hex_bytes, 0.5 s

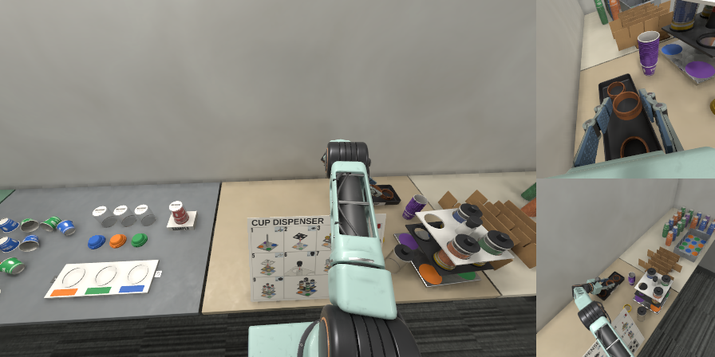R 485 682 652, 81 58 -5, -6 0 -100, 58. Base. Camera 774, 0 69 72, 100 0 0

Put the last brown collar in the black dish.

7B17578718F179975D9DF800800800
